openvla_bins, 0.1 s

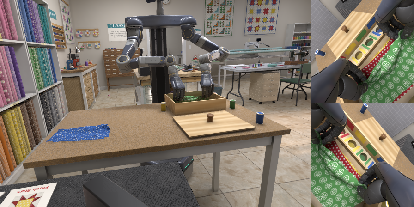R 149 -33 1160, -4 89 46, 41 43 -80, 0, tips 16 44 122, 21 57 125, 4 58 124, -13 55 122, -28 57 109. L 314 -51 1188, 7 88 47, 9 -48 87, 0, tips 16 -42 123, 21 -56 125, 4 -56 125, -13 -51 122, -28 -53 110. Base. Camera 360, -5 -96 -28

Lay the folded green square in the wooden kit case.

129 131 126 129 128 128 0 128 128 128 128 128 128 128 128 128 128 128 128 128 128 128 128 131 126 129 128 128 0 128 128 128 128 128 128 128 128 128 128 128 128 128 128 128 128 128 128
